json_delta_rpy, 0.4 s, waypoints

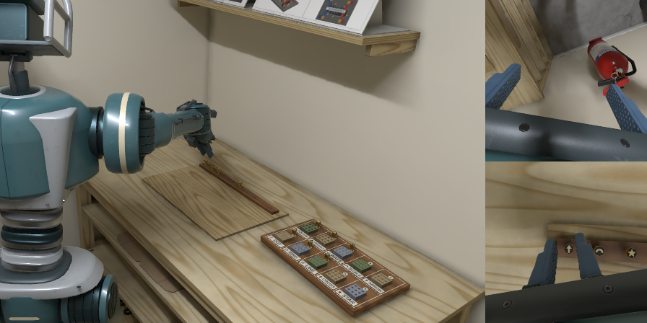R 690 -400 948, 37 -34 -87, -67 -74 1, 24. L 316 156 1373, 0 0 -100, 0 100 0, 110. Base. Camera -1032 -379 1688, 91 -8 -41, -7 -100 5

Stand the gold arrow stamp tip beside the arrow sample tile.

{"right": {"position": {"x": -2.4, "y": 1.9, "z": -18.3}}, "left": {"position": {"x": 0.1, "y": 0.1, "z": 0.0}}, "base": {"forward": 0.0, "left": 0.1, "turn_left": 0.0}}
